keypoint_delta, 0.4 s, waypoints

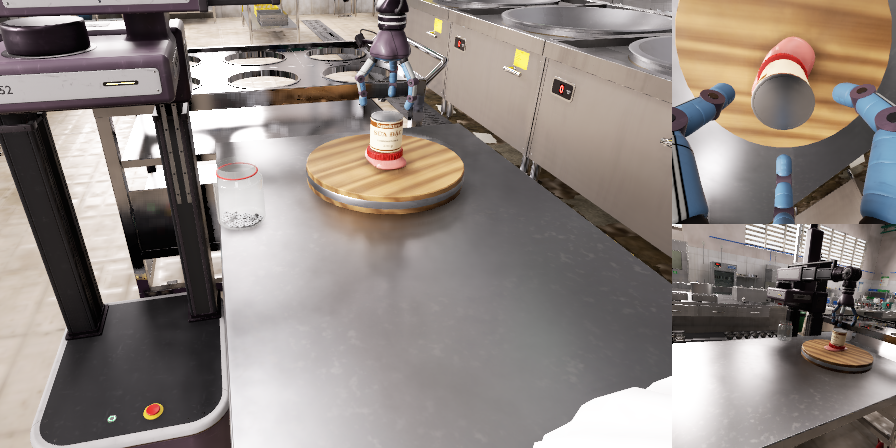R 118 330 1130, 0 100 0, 96 0 26, 99, tips 0 -58 146, 50 29 147, -50 29 147. Camera 529, 0 51 86, 100 0 0

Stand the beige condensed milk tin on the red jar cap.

R500454500495500499504499502t500500500i500501500m499501500
